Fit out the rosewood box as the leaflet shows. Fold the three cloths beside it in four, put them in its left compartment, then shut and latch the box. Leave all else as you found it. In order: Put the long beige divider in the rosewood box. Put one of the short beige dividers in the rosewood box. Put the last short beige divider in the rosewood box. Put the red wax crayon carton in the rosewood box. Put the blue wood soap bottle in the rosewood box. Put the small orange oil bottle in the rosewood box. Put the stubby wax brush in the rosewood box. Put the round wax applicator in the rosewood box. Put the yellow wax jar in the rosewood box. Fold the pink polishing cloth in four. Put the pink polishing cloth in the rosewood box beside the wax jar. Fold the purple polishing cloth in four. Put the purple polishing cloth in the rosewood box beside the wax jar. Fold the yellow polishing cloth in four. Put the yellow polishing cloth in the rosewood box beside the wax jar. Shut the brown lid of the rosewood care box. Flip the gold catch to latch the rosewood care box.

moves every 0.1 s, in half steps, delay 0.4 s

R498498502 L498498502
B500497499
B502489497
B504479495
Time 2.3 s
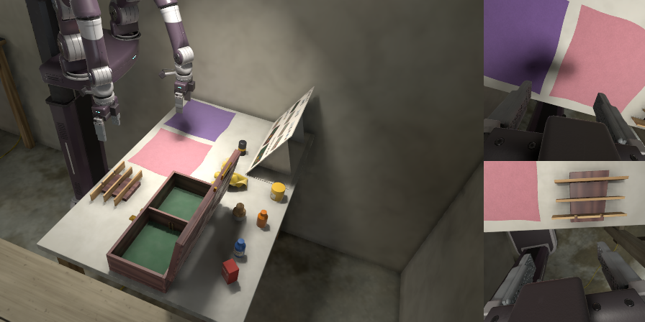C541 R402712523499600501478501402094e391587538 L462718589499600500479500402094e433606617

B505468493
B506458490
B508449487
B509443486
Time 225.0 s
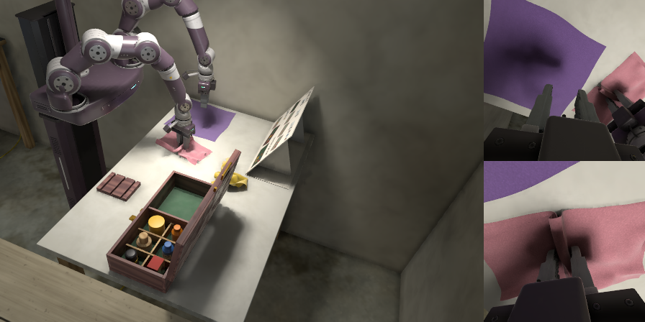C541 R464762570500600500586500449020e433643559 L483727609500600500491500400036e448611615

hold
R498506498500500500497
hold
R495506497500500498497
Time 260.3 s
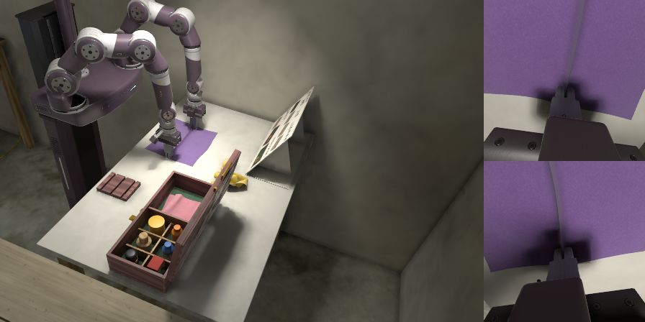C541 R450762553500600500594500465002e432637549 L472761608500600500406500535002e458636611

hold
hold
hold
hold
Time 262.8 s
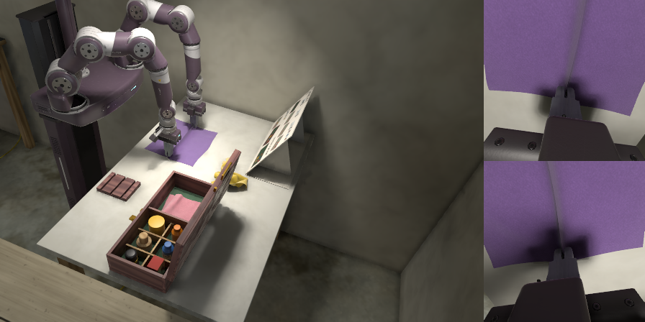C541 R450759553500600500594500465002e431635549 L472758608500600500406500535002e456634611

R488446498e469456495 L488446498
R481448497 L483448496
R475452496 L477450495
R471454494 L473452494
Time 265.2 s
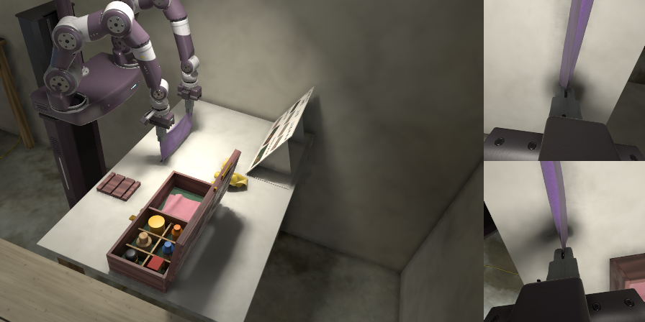C541 R446734543500600500594500465002e416612541 L468733599500600500406500535002e441612608

R538526484 L536524486
R536526484 L536526486
R536526484 L538526484
R538524484 L538526484
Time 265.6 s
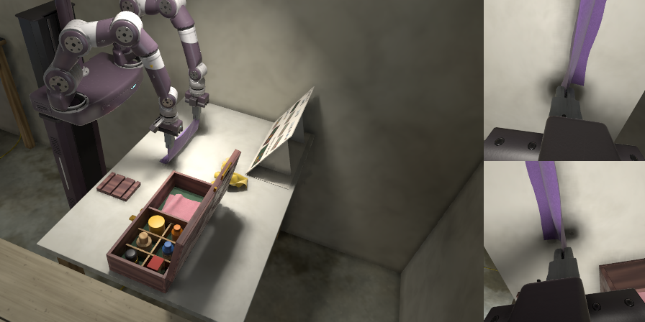C541 R455739540499600500594500465002e423619539 L477739595500600500406500535002e448618606

R538524486 L536526484
R534522487 L534522487
R532520487 L532520487
R530518487 L530516487
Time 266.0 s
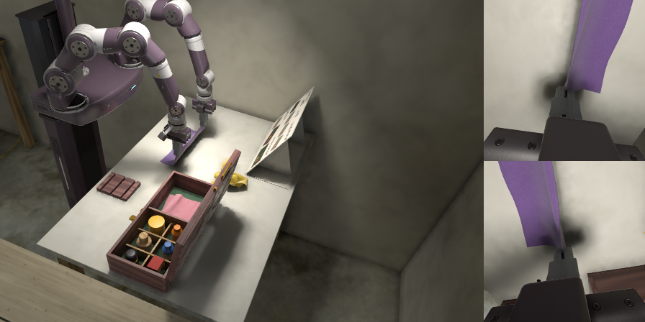C541 R463745537499600500594501465002e429626537 L485744592500600500406500535002e454625604

R528516488 L530516487
R528514488 L529516490
R528514488 L529514490
R528514488 L527514490
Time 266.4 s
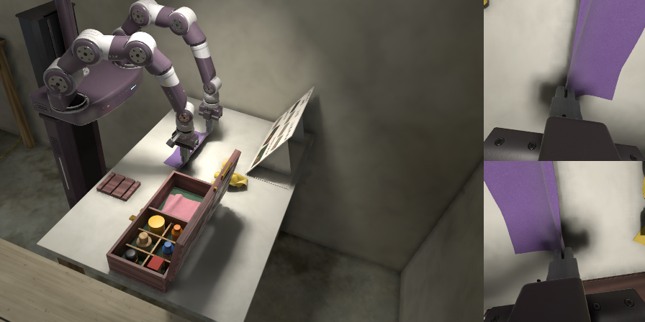C541 R471750534500600500594500465002e433633535 L493749589500600500406500535002e459632602

R529514490 L527514488
R521510491 L521510491
R513506494 L513506494
R506502497 L506500497
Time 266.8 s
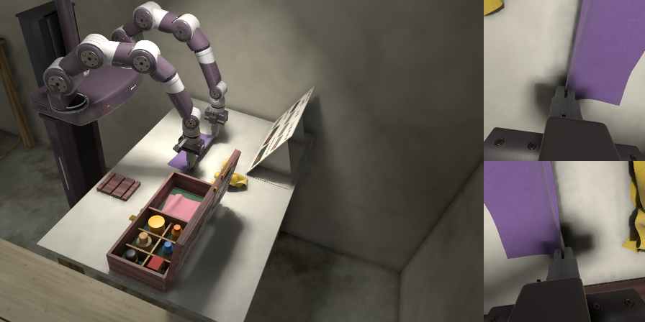C541 R477754532500600500594500465002e436638533 L499753587500600500406500535002e462638600

hold
L498498500
hold
hold
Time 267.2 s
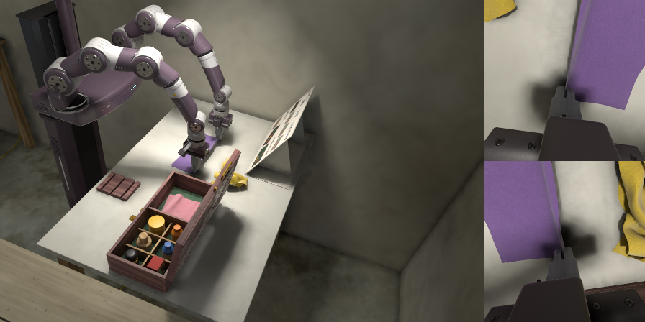C541 R481756530500600500594500465002e438643532 L503755585500600500406500535002e465642600

hold
R498498500500500500540 L498498500500500500540
R498498500500500500540 L498498500500500500540
R498496500500500500540 L498496500500500500528
R498498498500500500540
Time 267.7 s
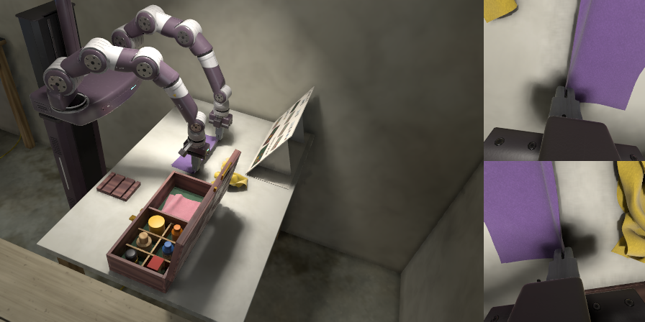C541 R482756530500600500594500465002e439643532 L504755585500600500406500535002e465642600

R498498498500500500540
R498498500500500500540
R498498500500500498532
hold
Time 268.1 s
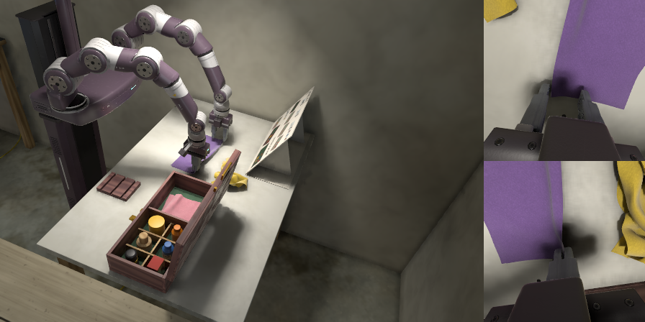C541 R482756530500600500594500465002e439643532 L504755585500600500406500535045e465642600

hold
hold
hold
R498496500
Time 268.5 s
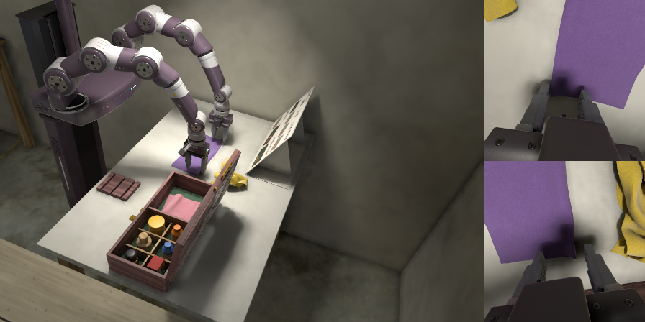C541 R482756530500600500594499465058e439643532 L504755585500600500406500535045e465642600

R498490500 L500490500
R498480500 L500480500
R498472500 L500472500
R498466500 L498468498
R498464502500502500500 L498466502
R499466504500508502500 L497466507
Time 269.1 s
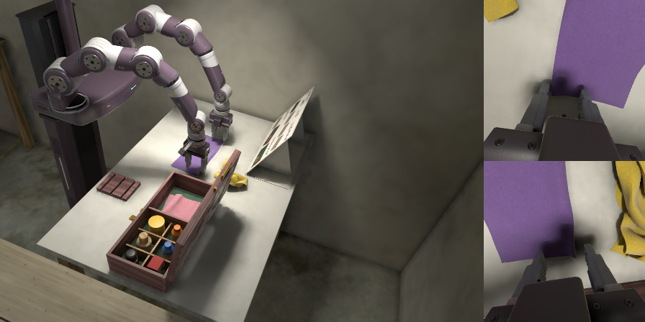C541 R482755530500600500594499465058e438643532 L504754585500600500406500535045e465642600

R498472512500516502500 L494470515
R497482521502526500500 L492474526
R498488527502532500500 L491476534
R498490529500536500500 L490478538
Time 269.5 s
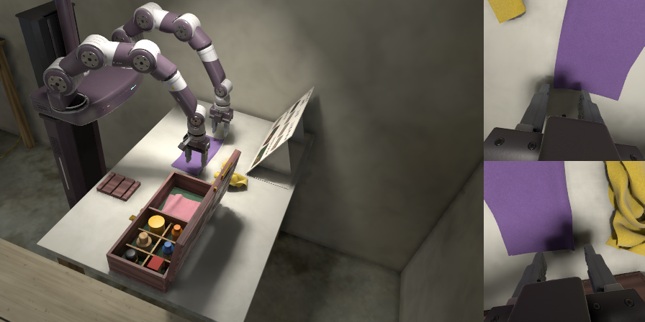C541 R482748530501600500593499464058e437638533 L504748586500600500406500535045e463637600

R498488529500536500500 L491478538
R498488529500536500500 L491478536
R498488529500536500500 L489478536
R498490527500536500500 L489478536
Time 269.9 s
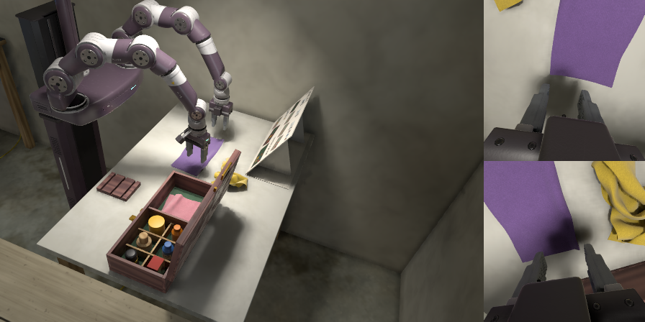C541 R482745535500600500585500447058e436635535 L502742591500600499406500535045e461632604

R498490527502536500500 L489478536
R498488529502536500500 L489478536
R496490529502536500500 L491480534
R496492527500536500500 L490482530
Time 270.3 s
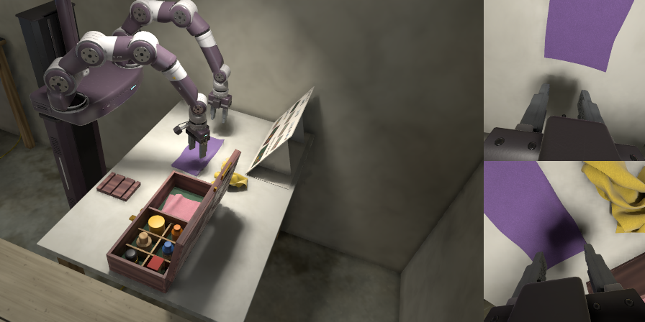C541 R482743541500600499567500426058e435633538 L501738599500600499406500535045e460627609

R498498525500536500500 L491486524
R500500524500536500500 L492490515
R498504525502536500500 L494494511
R497504523502536500500 L493494509
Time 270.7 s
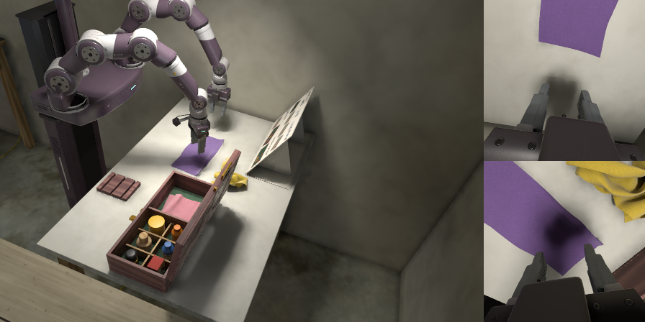C541 R481741547500600500546500411058e434632542 L499734606500600499406500535045e457623613

R498504525500536500500 L493494509
R500504524500536500500 L491494509
R500504524502536500500 L491494509
R497506523502534500500 L493494509
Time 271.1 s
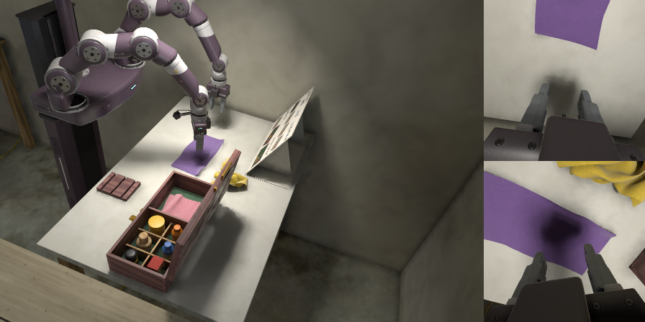C541 R482742552500600500520500402058e434633545 L498733610500600499406500535045e456621616

R497504523500534500500 L493494509
R497504523500536500500 L493494509
R499504522500532498500 L493494509
R498502516502526498500 L493494507
